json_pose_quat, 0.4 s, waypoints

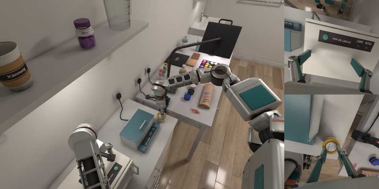R 594 -406 73, -14 -8 -99, 46 -89 0, 40. L 677 129 220, 0 0 -100, 0 100 0, 144. Camera 369 259 946, 36 -61 -70, -87 -49 -2
{"right": {"position": [0.594, -0.406, 0.073], "rotation": [0.020, 0.968, 0.236, -0.079], "gripper": 0.040}, "left": {"position": [0.677, 0.129, 0.220], "rotation": [0.000, 0.000, 1.000, 0.000], "gripper": 0.144}}

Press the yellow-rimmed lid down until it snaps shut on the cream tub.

{"right": {"position": [0.601, -0.401, 0.074], "rotation": [-0.012, 0.955, 0.293, 0.042], "gripper": 0.085}}
